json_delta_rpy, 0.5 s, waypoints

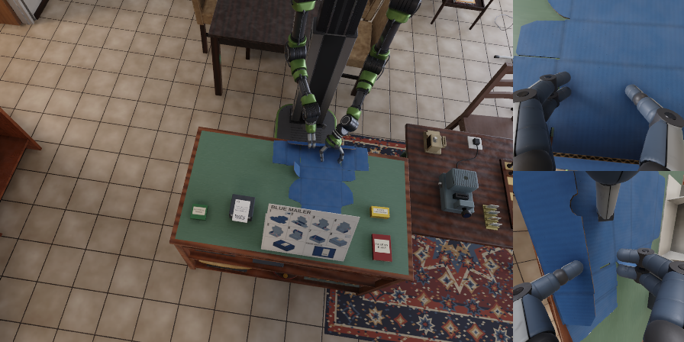R 491 -68 63, 63 17 -76, 77 -2 64, 41, tips 0 -28 129, 12 30 131, -12 30 131. L 542 55 22, 58 7 -81, 2 -100 -7, 76, tips 0 47 146, 12 -46 147, -12 -46 147. Base. Camera 1498 -374 1797, -43 1 -90, -9 99 5

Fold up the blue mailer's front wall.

{"right": {"position": {"x": -39.4, "y": -2.1, "z": 35.9}, "rotation": {"roll": 0.9, "pitch": 1.6, "yaw": -0.5}, "grip": 0.36, "thumb": {"thumb_x": 0.0, "thumb_y": -3.7, "thumb_z": 1.3}, "index": {"index_x": 0.0, "index_y": 0.1, "index_z": -0.1}, "middle": {"middle_x": 0.0, "middle_y": 0.1, "middle_z": -0.1}}, "left": {"position": {"x": -3.2, "y": 1.5, "z": -16.7}, "rotation": {"roll": -0.1, "pitch": 1.0, "yaw": -0.7}, "thumb": {"thumb_x": 0.0, "thumb_y": 2.3, "thumb_z": 0.6}, "index": {"index_x": 0.0, "index_y": 0.0, "index_z": 0.2}, "middle": {"middle_x": 0.0, "middle_y": 5.6, "middle_z": 1.4}}}
